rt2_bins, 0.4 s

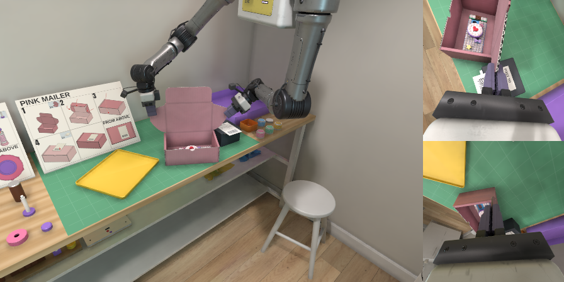R 441 -189 184, -12 2 -99, -18 -98 0, 3. L 107 -128 166, 74 -14 -65, -18 -98 0, 3. Base. Camera 557 866 664, -30 -80 -51, -94 34 3

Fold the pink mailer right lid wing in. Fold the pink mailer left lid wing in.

0 127 132 128 128 128 146 255 130 132 128 128 128 111 254 128 128 128
